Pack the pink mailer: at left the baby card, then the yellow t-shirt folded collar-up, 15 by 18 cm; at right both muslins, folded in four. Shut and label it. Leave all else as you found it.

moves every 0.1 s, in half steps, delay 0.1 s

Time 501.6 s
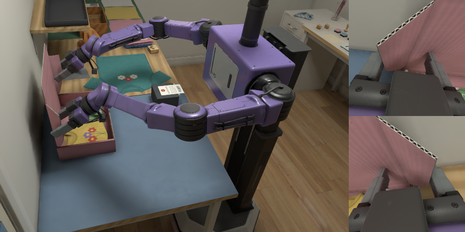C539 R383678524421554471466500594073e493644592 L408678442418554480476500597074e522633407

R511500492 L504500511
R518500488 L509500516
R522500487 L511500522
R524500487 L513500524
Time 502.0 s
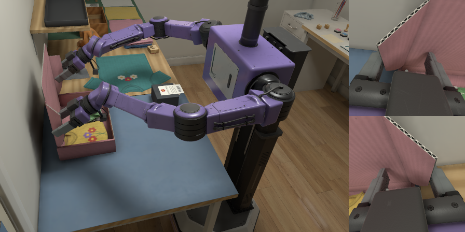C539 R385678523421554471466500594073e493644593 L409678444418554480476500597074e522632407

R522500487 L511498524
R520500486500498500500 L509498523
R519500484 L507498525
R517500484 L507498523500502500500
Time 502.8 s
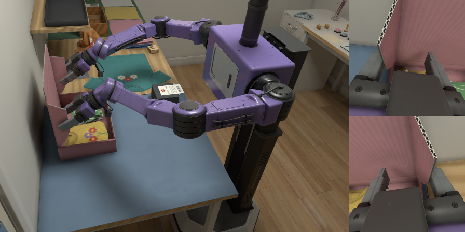C539 R391678518421554470464500593073e494644594 L412678451418554481477500597074e521632409

R515500483500496500500 L502498522500506500500e499506504
R513500483500496500500 L502498520
R513498483500494500500 L502500520500506500500
R511498483500494500500 L500500520500506500500
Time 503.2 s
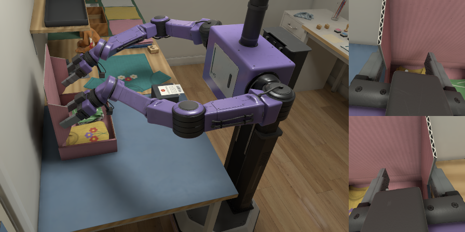C539 R394678515422554467462500592073e494644594 L412678454418554484480500598074e521633410

R511498483500494500500 L500500520500506500500
R511498483500492500500 L500498520500506500500
R509498484 L502498518500506500500
hold
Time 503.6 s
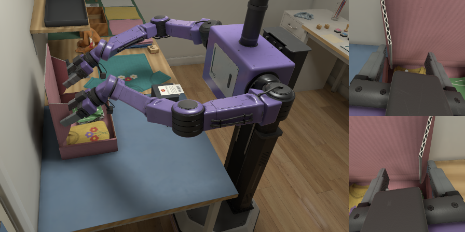C539 R395678514423554466459500591074e494644594 L412678457417554485482500598074e520632411

hold
hold
L499500506
hold
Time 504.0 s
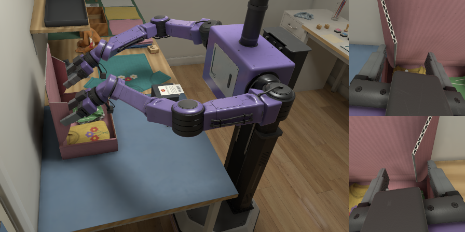C539 R395678513423554465459500591074e494644594 L412678457417554486483500599074e520632411

hold
hold
R502498500 L502498502
R501498506 L505498495
R497498513 L508498488
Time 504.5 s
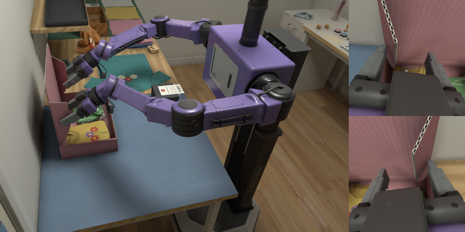C539 R395678514423554465459500591073e494644594 L412678457417554486483500599074e521632411

R495500517 L509500482
R494500520 L507500482
R495500517 L505500483
hold
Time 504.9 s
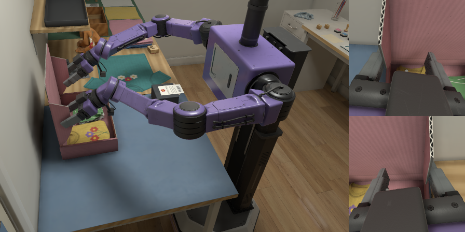C539 R394678517424554465458500591073e495643596 L413678454417554487484500599073e522632408

hold
hold
hold
R499498504 L501498496
R498496509502502498500 L504496491
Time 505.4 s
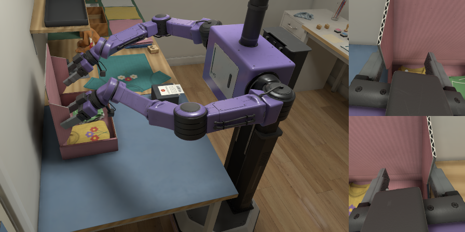C539 R394678517424554464458500591073e495643596 L414678453417554487484500599073e522632407

R495494515e503502504 L505494485502498498500
R493492518503502495500 L506494480501496496500
R493492518503504493500 L504492481501496494500
R491488516503504493500 L502490481500496492500
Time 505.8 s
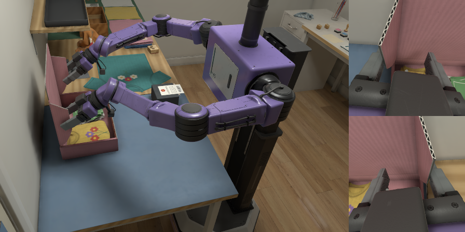C539 R393677520425557466459500591073e496643596 L414677450418556486482500598073e523631405

R489486517503504493500 L498486482502498491500
R487484515505502493500 L496484480502498491500
R488486511504502491500 L496484482502498491500
R489488506 L497488486
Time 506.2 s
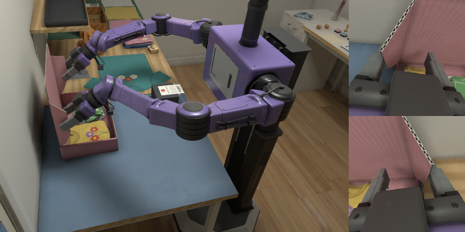C539 R391675523427561469461500592073e494641595 L414674447422561485481499598073e523629404

L499494494501498496500
hold
L500498500
hold
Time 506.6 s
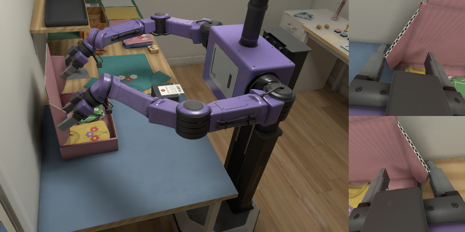C539 R390674523428562469461500592073e494641595 L414674446423562485480499598073e523628405

hold
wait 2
R498494502503502495500 L500494498499500496500
R498488502504502491496 L500488498500498492496
R496480503505504487500 L499480496503496485500e495496513
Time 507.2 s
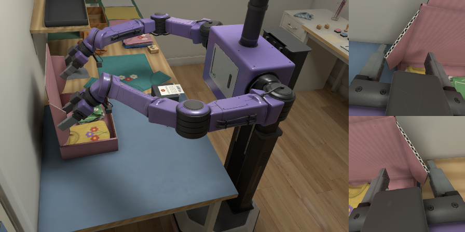C539 R390673524429564471462500592069e493640594 L413673445424564484480500598069e523627405

R497476505507506482495 L501476496504494481495
R495474505508506480500 L500476492506494478500
R497476505508506480495 L499476494504494481494
R496478503508504480500 L497478495504496481500
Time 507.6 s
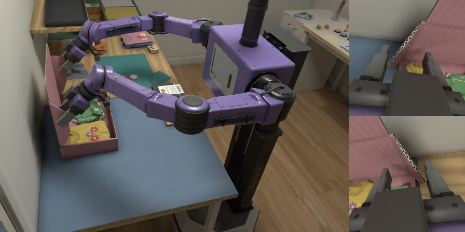C539 R389669525436573476465500594059e490637590 L413668445433573484476500597058e521626409

R496478503507504482493 L499480494504496481494
R496482501507504484500 L499480496505496483500
R498484500505506487492 L500484498505494485492
R500488500504506489500 L500490500504494489500
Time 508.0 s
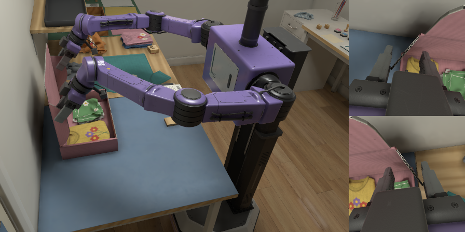C539 R388666525443580481468500595044e487634585 L413665444442580484474500596044e520624414

R502492500503506493492 L502494502503494493492
R504496499501506496500e494502489 L503496504501494496500
R507498494502506498493 L504498507500494498493
R509500492500506498500 L502498508500494498500
